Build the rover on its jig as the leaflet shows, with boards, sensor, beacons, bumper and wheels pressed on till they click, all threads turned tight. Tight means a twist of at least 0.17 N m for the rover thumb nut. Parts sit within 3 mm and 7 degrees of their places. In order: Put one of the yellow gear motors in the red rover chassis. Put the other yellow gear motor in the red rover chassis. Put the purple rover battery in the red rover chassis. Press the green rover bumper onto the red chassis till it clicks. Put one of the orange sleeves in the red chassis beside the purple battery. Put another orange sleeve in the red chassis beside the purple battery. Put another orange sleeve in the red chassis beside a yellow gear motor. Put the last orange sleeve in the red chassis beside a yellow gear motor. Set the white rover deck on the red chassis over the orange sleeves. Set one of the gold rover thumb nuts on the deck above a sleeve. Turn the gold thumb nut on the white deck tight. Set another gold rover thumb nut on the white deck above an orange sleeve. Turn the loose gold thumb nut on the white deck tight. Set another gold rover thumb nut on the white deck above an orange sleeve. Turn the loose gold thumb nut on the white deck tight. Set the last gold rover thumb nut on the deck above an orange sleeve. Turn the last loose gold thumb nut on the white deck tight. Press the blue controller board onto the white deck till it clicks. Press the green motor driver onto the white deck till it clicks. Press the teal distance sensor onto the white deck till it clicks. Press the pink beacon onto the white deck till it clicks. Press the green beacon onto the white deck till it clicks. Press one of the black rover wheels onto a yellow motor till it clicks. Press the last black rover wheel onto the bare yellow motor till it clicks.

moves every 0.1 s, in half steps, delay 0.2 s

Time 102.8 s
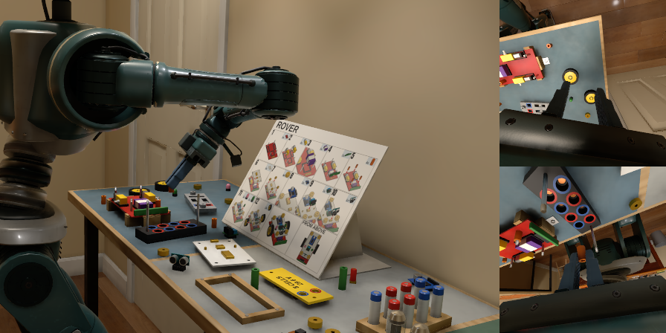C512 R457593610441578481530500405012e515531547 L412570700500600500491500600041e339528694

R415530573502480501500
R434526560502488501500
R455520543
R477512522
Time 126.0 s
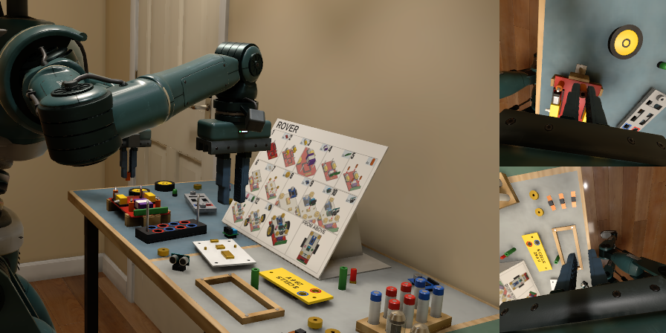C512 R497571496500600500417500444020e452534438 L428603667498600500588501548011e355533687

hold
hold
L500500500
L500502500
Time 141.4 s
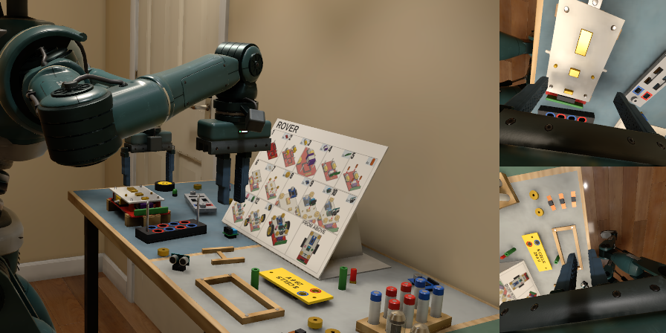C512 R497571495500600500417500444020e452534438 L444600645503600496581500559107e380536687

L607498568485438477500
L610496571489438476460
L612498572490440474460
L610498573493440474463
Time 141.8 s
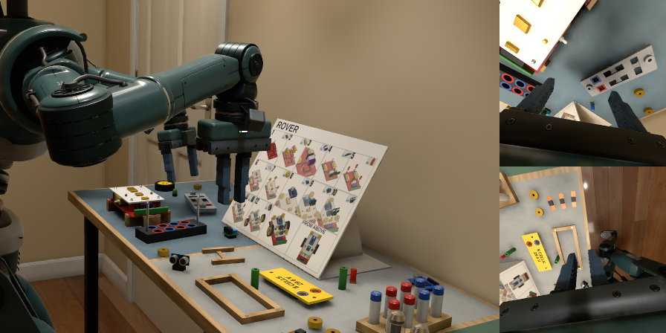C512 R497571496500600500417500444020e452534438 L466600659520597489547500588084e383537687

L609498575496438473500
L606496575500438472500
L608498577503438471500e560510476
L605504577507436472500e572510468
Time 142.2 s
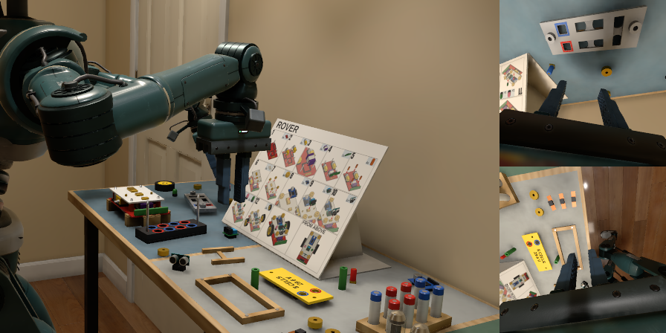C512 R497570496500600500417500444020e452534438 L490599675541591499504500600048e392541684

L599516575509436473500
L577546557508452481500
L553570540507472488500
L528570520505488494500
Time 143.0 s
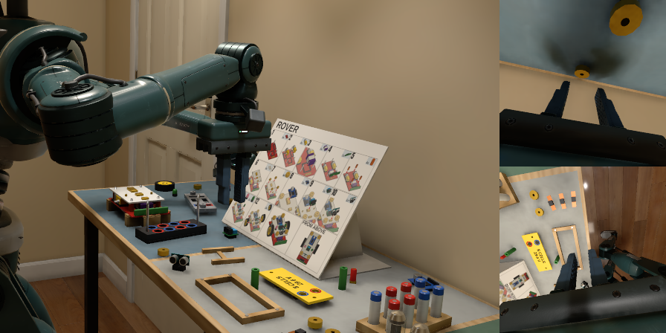C512 R497571496500600500417500444020e452534438 L517615695553579531451499587042e415551669

hold
L502514494
L503526490
L503526490
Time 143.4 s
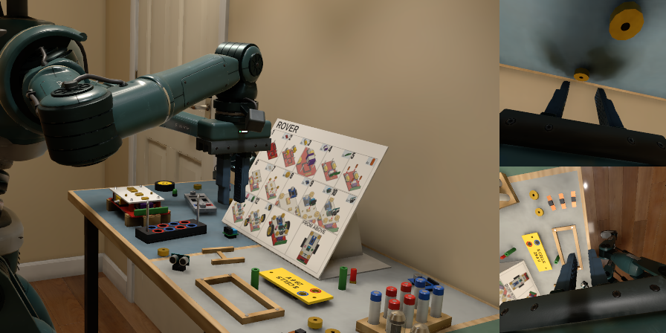C512 R497571496500600500417500444020e452534438 L517615695553579531451499587042e416552669

L501518498500500500460
L500512500500500500460
L500504500500500500460
hold
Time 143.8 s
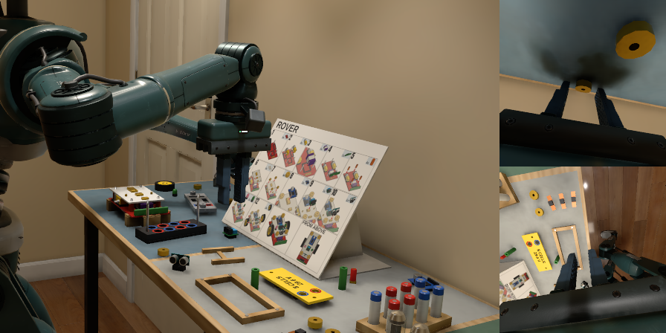C512 R497571495500600500417500444020e452534438 L517620694553579531451499587042e417554666

hold
L500500500
L500500500500500500468
hold
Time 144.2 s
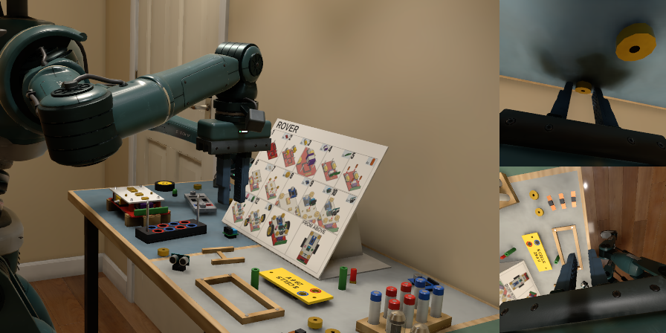C512 R497571496500600500417500444020e452534438 L517621694553579531451499587028e417554666

hold
hold
L500468500
L498436496500504500500
L489420478500518500500
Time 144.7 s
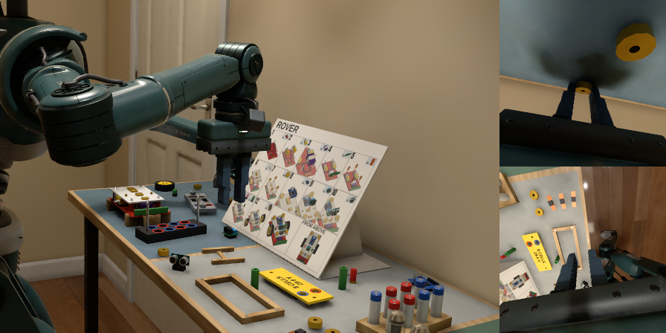C512 R497571496500600500417500444020e452534438 L517619694553579531451499587023e417553667

L475428457500538500500
L458456431500562500500
L443484408499582502500
L435500396499590502500
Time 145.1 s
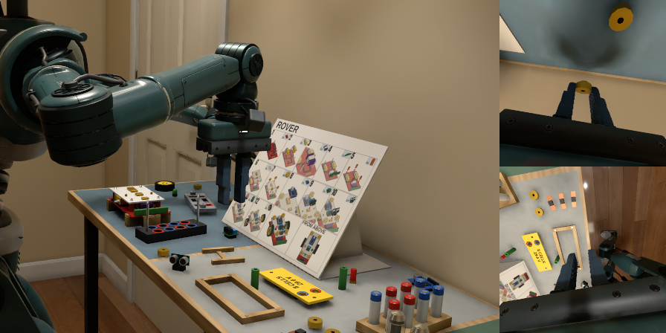C512 R497571495500600500417500444020e452534438 L514605687558579520469499595023e410548674

L434502393500592500500
L432502394500594500500
L428504395499594502500
L426504397499594502500
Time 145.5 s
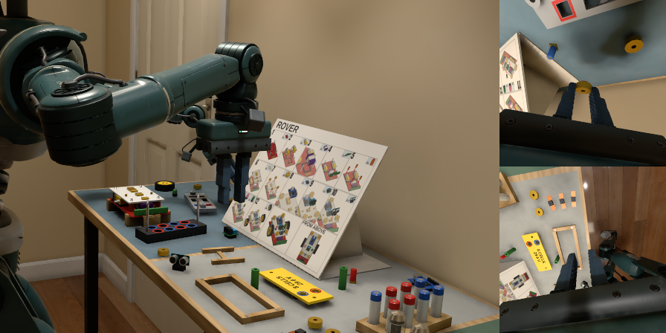C512 R497571495500600500417500444020e452534438 L498604662556579476542499591023e394548682

L428508401499592502500
L437526416497578500500
L449548436497562500500
L470558463499536502500
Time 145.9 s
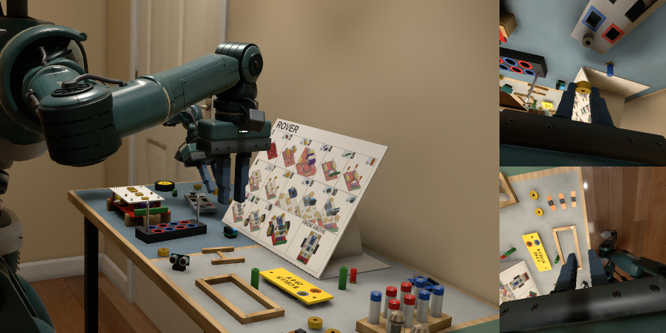C512 R497571495500600500417500444020e452534438 L483606642529579447588500548023e393551681

L490554484
L495536496
hold
hold
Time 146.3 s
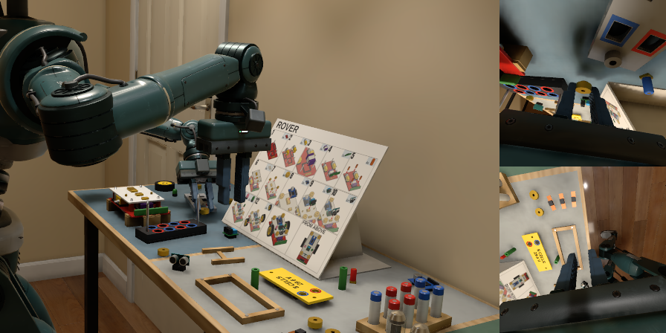C512 R497571496500600500417500444020e452534438 L479616637520579442594501533023e396556679

hold
L502510501
L500520500e504500498
L500522500e504500498
L502514501501500498500e503504497
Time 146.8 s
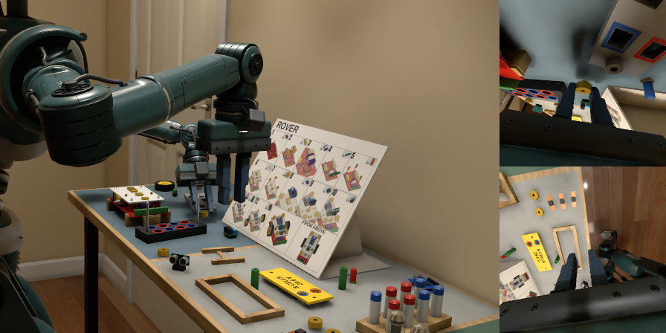C512 R497571495500600500417500444020e452534438 L479618638520579442594501533023e395557678

L500508500
hold
hold
L500500500
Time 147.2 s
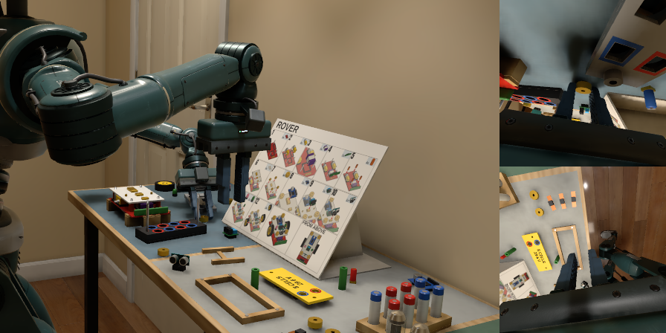C512 R497570495500600500417500444020e452533438 L479621638521579442594500533023e396557678

hold
hold
hold
L500500500500500500511
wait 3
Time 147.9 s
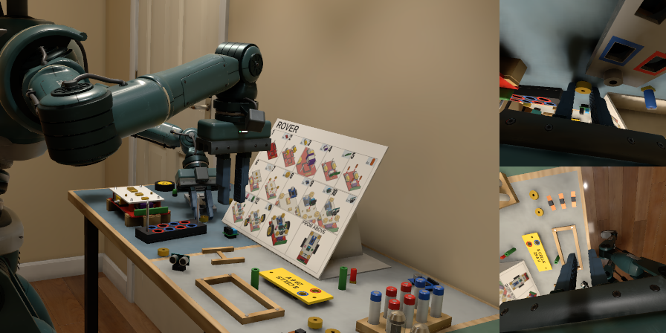C512 R497571495500600500417500444020e452534438 L479621638520579443594500533029e396557678

L500496500
L500486500
L500476500
L500472500
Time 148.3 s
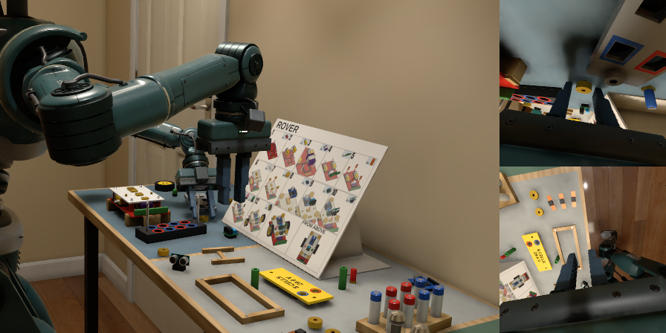C512 R497571496500600500417500444020e452534438 L479620638520579442594500533034e396557678

L500478500
L500488500
hold
hold
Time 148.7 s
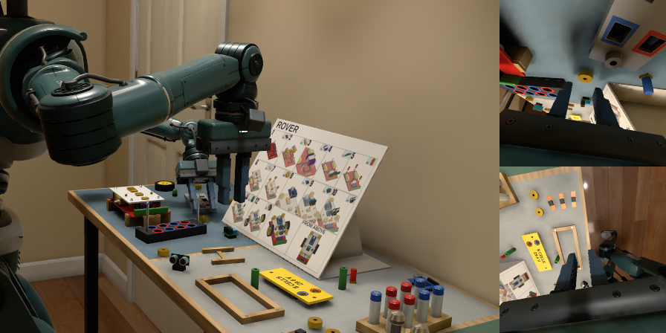C512 R497571496500600500417500444020e452534438 L479615638520579443594500533034e395555679

L502502501522490510508
L503506503546482519500
L502504501554478523500
L499506504551476526500
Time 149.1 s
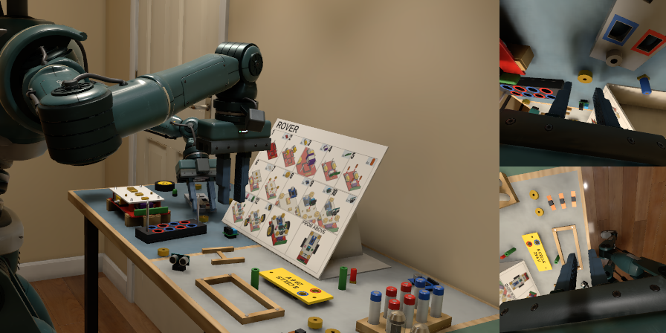C512 R497570496500600500417500444020e452533438 L479615638518589458592500539042e399550679

L498504506551476529500
L498500506549478529500
L497498503529486518500
L499500502511494506500
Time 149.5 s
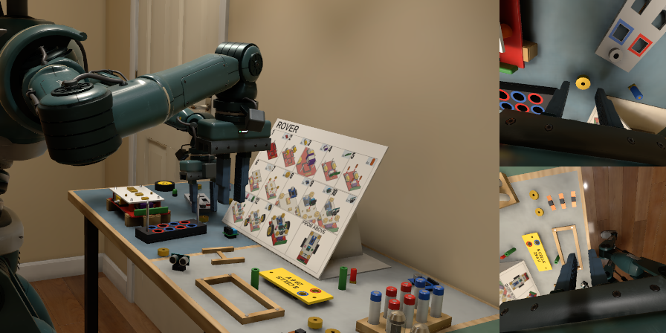C512 R497571496500600500417500444020e452533438 L479616639505600492585500553042e408545676

hold
hold
hold
hold
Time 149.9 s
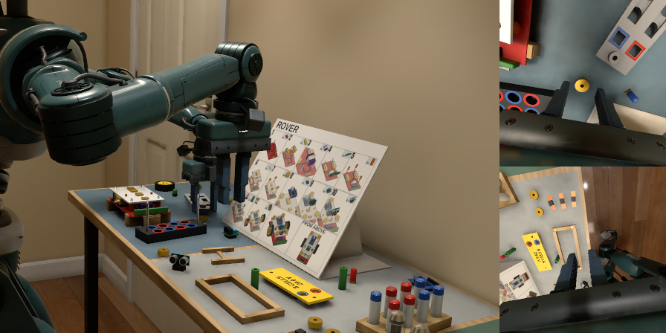C512 R497571496500600500417500444020e452533438 L479616639500600501582499557042e414543672

hold
L500502497
hold
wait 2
L499512502499500502500
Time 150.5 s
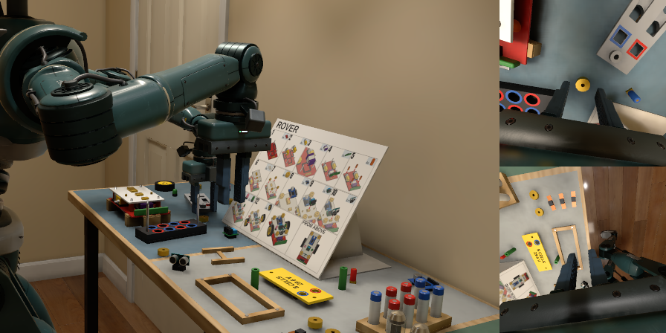C512 R497571495500600500417500444020e452534438 L479616639500600501582500557042e414543672

L499524502
L499526502
L500520503500500500460
L499510502500500500460
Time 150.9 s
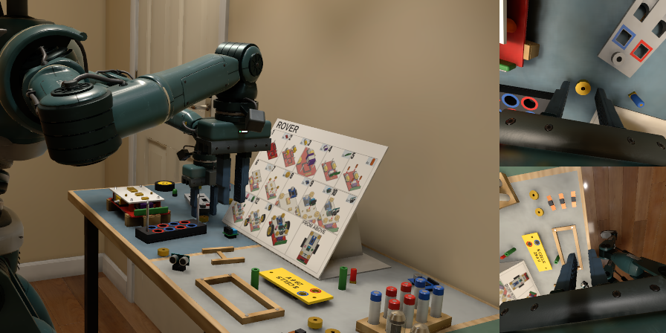C512 R497571496500600500417500444020e452534438 L479619639499600500582501557042e414544672

L500504500500500500461
hold
hold
hold
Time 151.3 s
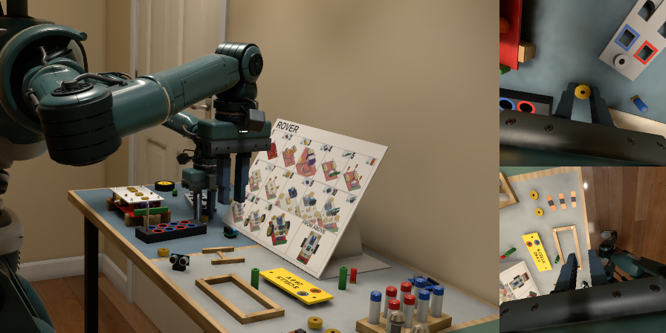C512 R497571495500600500417500444020e452534438 L479621639499600500582501557024e414546672

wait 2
L500468500
L498434499
L491406498500494500500
L483402496500484500500
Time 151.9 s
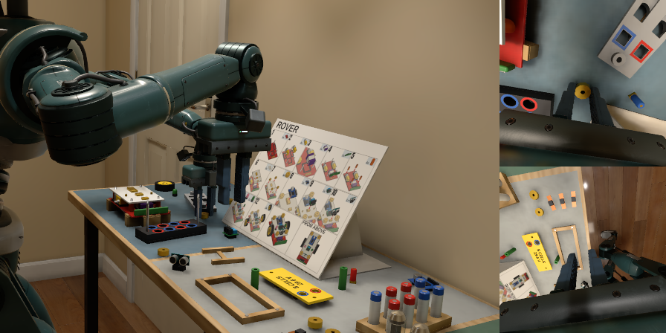C512 R497571496500600500417500444020e452534438 L479617639499600500582500557024e414545672

L473430496500456500500
L467468494499426502500
L461490491499410502500e479494514
L456498490500408500500
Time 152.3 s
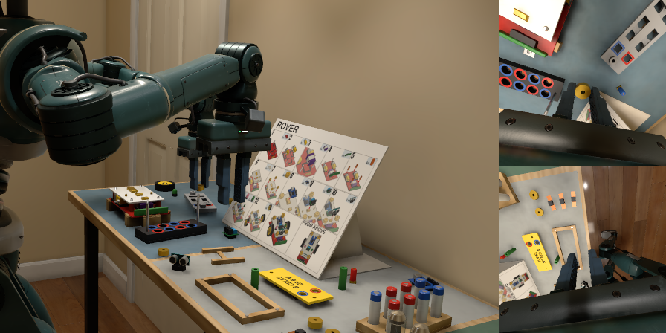C512 R497571495500600500417500444020e452533438 L474600638500600500567500574024e411537676

L453500491500408500500
L452502490499408502500
L453500491499408502500
L453500491500408500500
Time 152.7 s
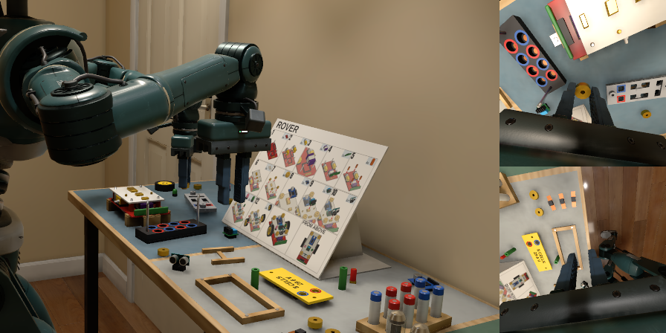C512 R497571495500600500417500444020e452534438 L465600637500600500505500600024e405536680

L452500490500408500500
L453500491500408500500
L453502491499408502500e471502510
L452502492499408502500e472500509
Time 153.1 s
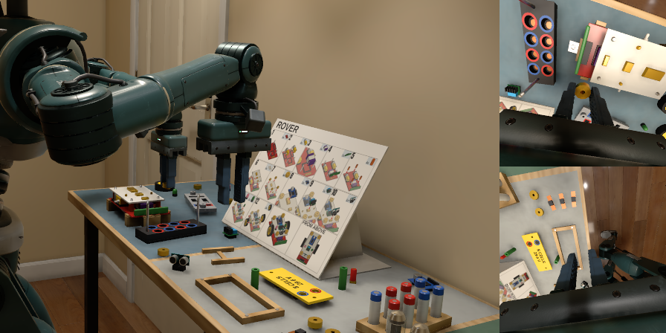C512 R497571496500600500417500444020e452534438 L454599634500600500441500581024e398538682

L451500491500408503500
L452500490500408503500
L453500491500408500500
L453502491500412500500
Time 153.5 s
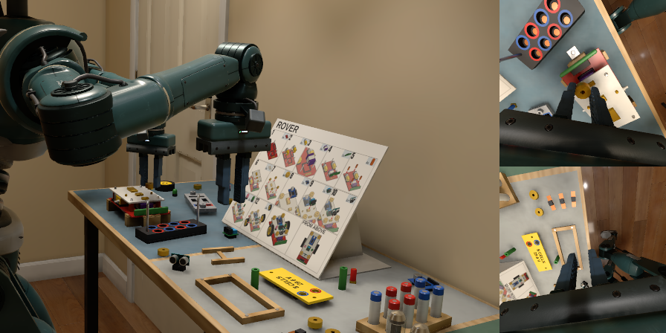C512 R497571496500600500417500444020e452534438 L444600632500600500403499525024e392539684

L462510493499428502500
L474520494499448502500
L487516497500472500500
hold
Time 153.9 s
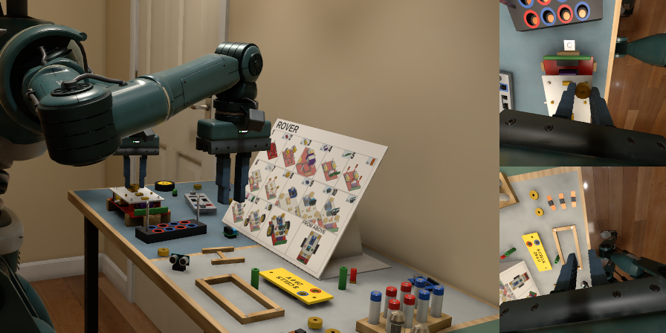C512 R497570495500600500417500444020e452534438 L435601631499600500405499468024e385542686

hold
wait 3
L502500501
hold
hold
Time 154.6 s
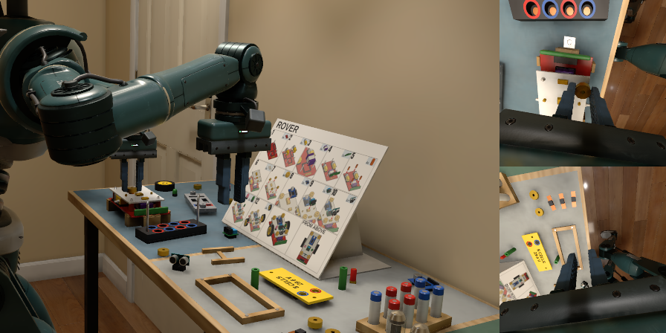C512 R497571496500600500417500444020e452534438 L434603630500600500408500461024e384543686

hold
L500508500
L500516500500500503500
L500514500e507500498
L500508500500500500500
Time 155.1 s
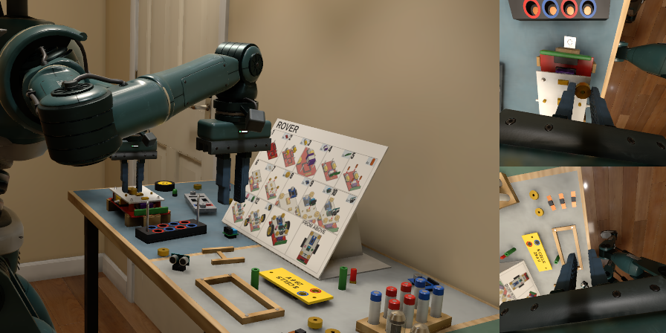C512 R497571495500600500417500444020e452534438 L434604631499600500408499461024e384543686

L500508500
L498510499
L500506500
hold
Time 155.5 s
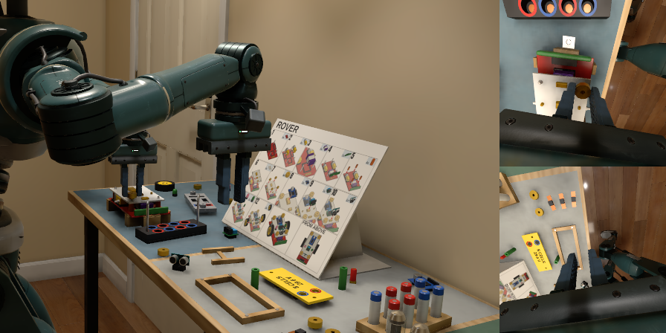C512 R497571496500600500417500444020e452533438 L434606631499600500408499461024e385544685

hold
L500502500500550500500
L500500500500598500500
L500500500499618502500e506484502
L500500500499620502500
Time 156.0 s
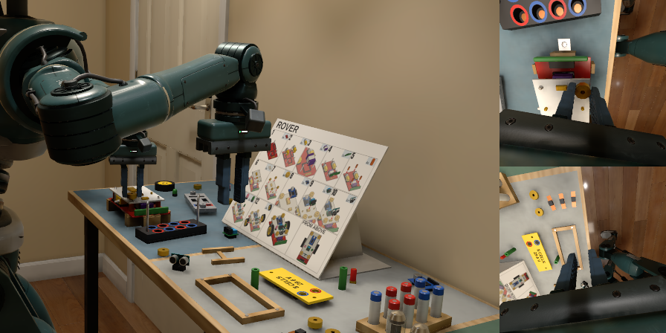C512 R497571495500600500417500444020e452533438 L434606631499600501401499484024e385544685

L500500500499620502500
L500500500499620502500
L500500500499620502500e506484502
L500500500499618502500
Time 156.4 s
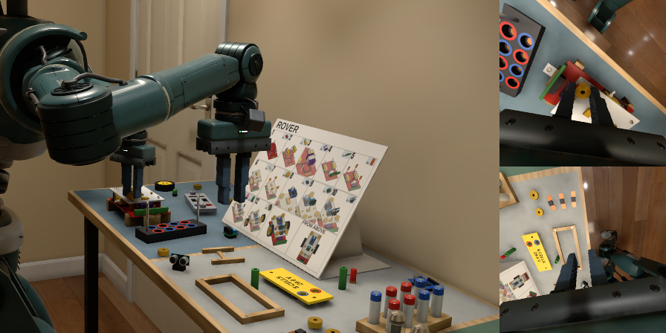C512 R497571495500600500417500444020e452533438 L434606631499600501425499566024e385541686

L499500502500620500500
L499500502498620499500e502484501
L499500502497620500500
L500500500499620502500
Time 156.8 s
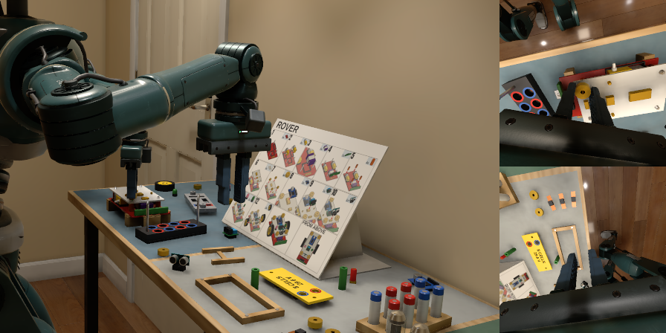C512 R497571495500600500417500444020e452533438 L434606631499600501504499600024e387538686

L500502500499618502500
L499502502497618500500e502484501
L499502502497620500500
L499502502499620502500
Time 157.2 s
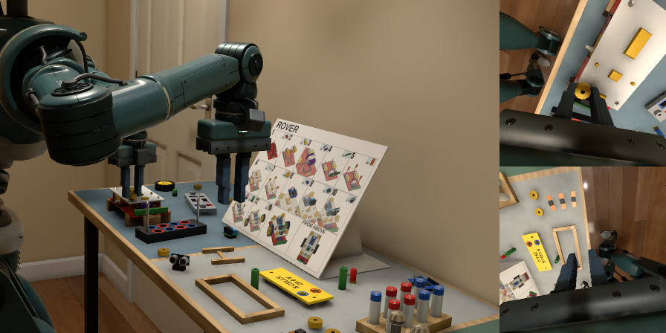C512 R497570495500600500417500444020e452533438 L434606631499600501580500560024e388536686

L499502502499620502500
L500502503499620502500e504482501
L500502503499620502500
L500502503499620502500
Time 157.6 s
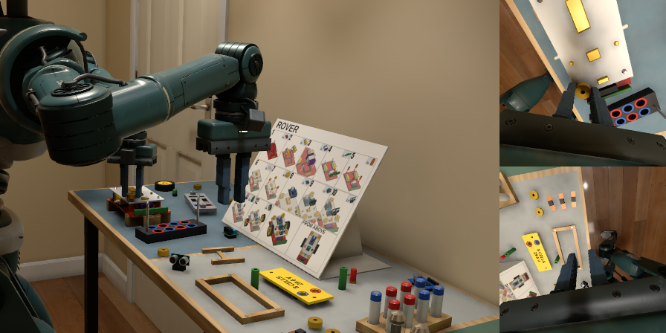C512 R497571495500600500417500444020e452534438 L434606631499600500597501476024e388533686

L502502501500620500500
L502502501500620500500
L502502501500620500500e510486498
L502502501500620500500
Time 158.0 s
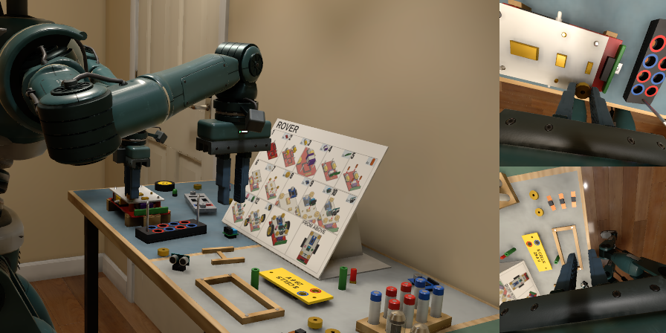C512 R497571495500600500417500444020e452533438 L434606631499600500542501409024e389530686

L502502501500620500500
L502502501500612500500e507486498
L502502501500570500500
L502502501500526500500
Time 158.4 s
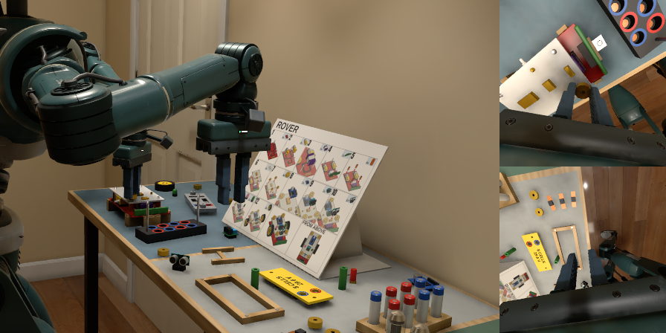C512 R497571495500600500417500444020e452533438 L434606631499600501457500410024e391527686

hold
hold
L500500500
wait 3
L502500501500450500510
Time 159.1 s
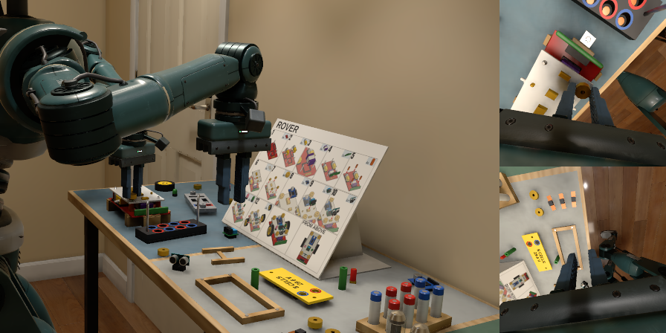C512 R497571495500600500417500444020e452533438 L434606631499600501439500421024e391526686

L502502501500400500506
L500502500500382500500
L500500500500380500500e493512502
L500500500501380498500
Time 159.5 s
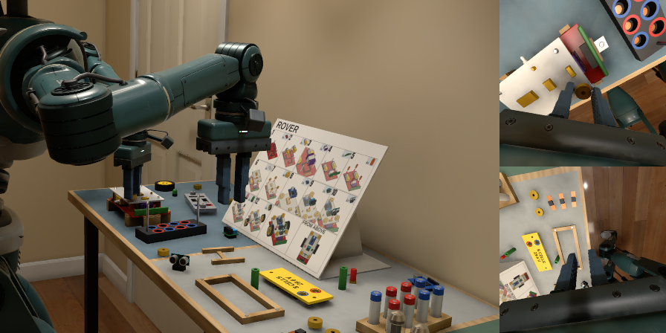C512 R497571496500600500417500444020e452533438 L434607631499600501481500402030e391527686

L498500499501380498500
L498500499500380500500e493510502
L499500502500378500500
L502500501500378500500
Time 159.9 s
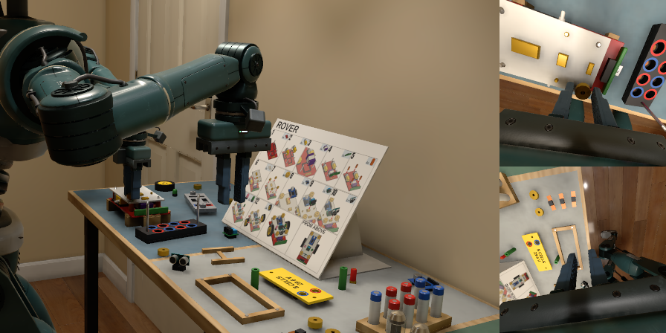C512 R497570496500600500417500444020e452534438 L434607631499600501564501424030e389531686

L500500500500380500500e498508499
L500500500502378501500
L498500499502380501500
L500500500501380498500
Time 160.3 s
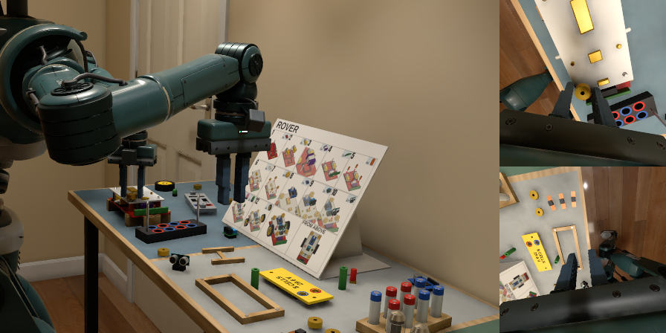C512 R497571496500600500417500444020e452533438 L434607631499600500600501503030e388533686

L500500500501378498500
L500500500500378500500e496510499
L500500500500380500500
L501500498501380498500
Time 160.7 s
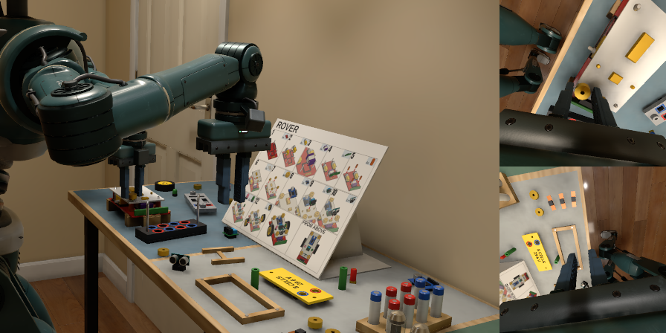C512 R497570496500600500417500444020e452534438 L434606631499600500560500580030e387536686

L500500500502380501500
L500500500502378501500e498512499
L500500500500378500500
L501500498501380498500
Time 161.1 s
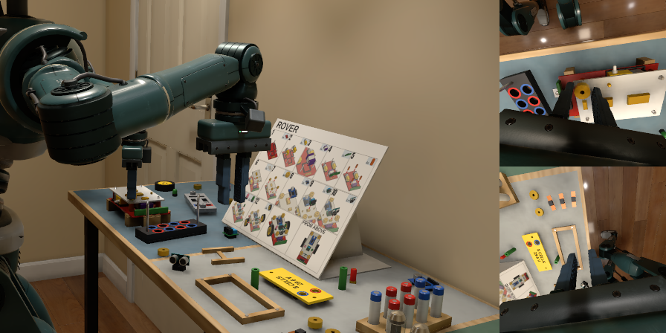C512 R497571496500600500417500444020e452533438 L434606631498600500475499597030e386539686

L500500500502380501500e498512499
L500500500502378501500
L500500500500396500483
L500500500500480500500e500500500
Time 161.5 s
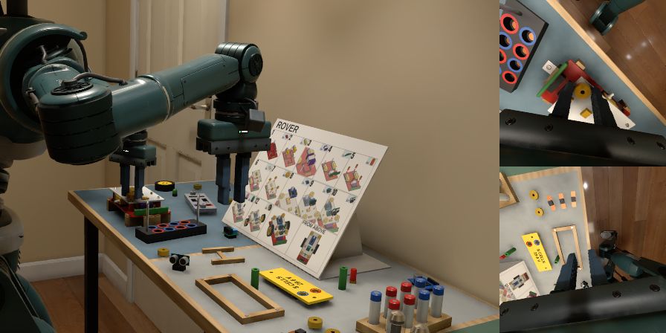C512 R497571495500600500417500444020e451533438 L434606631499600500409498541030e385542686

L500500500500568500500
L500500500500612500500
L500500500500620500500e505482504
L500500500500620500500
